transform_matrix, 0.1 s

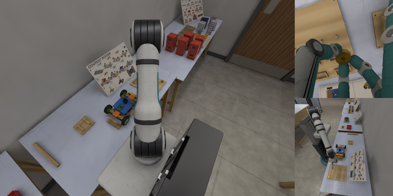R 371 -457 1006, 0 1 -100, 95 32 0, 19, tips 0 -18 146, 95 -30 143, 10 14 147, -11 14 146, -90 -29 145. Base. Camera -18 123 1735, 32 -49 -81, -83 -55 0
matrix: -0.319 0.948 0.000 0.371 0.948 0.319 0.009 -0.457 0.008 0.002 -1.000 1.006; gripper: 0.019; thumb: 0.000 -0.018 0.146; index: 0.095 -0.030 0.143; middle: 0.010 0.014 0.147; ring: -0.011 0.014 0.146; little: -0.090 -0.029 0.145
base: 0.000 0.000 0.000

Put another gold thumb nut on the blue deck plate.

matrix: -0.576 0.817 -0.007 0.386 0.817 0.576 0.011 -0.404 0.014 0.001 -1.000 1.006; gripper: 0.004; thumb: 0.000 -0.006 0.139; index: 0.099 -0.032 0.141; middle: 0.002 0.003 0.140; ring: -0.004 0.007 0.142
